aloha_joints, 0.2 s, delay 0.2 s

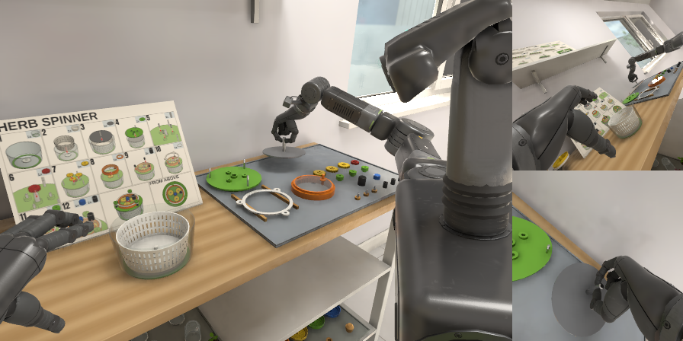R joints 98 90 -69 77 76 -73 15, 453 -675 93, 0 0 -100, 87 -49 0, 1, tips 17 34 106, 21 56 109, 7 44 67, -10 40 60, -21 40 54. L joints 122 65 -111 98 7 48 89, 503 156 181, 15 -75 -64, -12 63 -76, 96, tips 15 12 123, 21 -106 124, 4 -106 125, -13 -107 122, -28 -104 102. Torso joints 175. Base. Camera 182 385 467, 30 -86 -40, -94 -34 2
[2.126, 1.133, -1.937, 1.709, 0.118, 0.837, 1.560, 1.00, 0.015, 0.012, 0.123, 0.021, -0.106, 0.124, 0.004, -0.106, 0.125, -0.013, -0.107, 0.122, -0.028, -0.104, 0.102, 1.712, 1.569, -1.197, 1.349, 1.321, -1.278, 0.269, 0.01, 0.017, 0.034, 0.106, 0.021, 0.056, 0.109, 0.007, 0.044, 0.067, -0.010, 0.040, 0.060, -0.021, 0.040, 0.054, 0.175, 0.000, 0.000, 0.000]

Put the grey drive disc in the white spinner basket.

[2.125, 1.133, -1.937, 1.709, 0.119, 0.837, 1.560, 1.00, 0.015, 0.012, 0.123, 0.021, -0.106, 0.124, 0.004, -0.106, 0.125, -0.013, -0.107, 0.122, -0.028, -0.104, 0.102, 1.711, 1.595, -1.161, 1.551, 1.326, -1.345, 0.369, 0.00, 0.019, 0.044, 0.101, 0.021, 0.044, 0.101, 0.007, 0.045, 0.063, -0.010, 0.040, 0.058, -0.021, 0.041, 0.052, 0.175, 0.000, 0.000, 0.000]
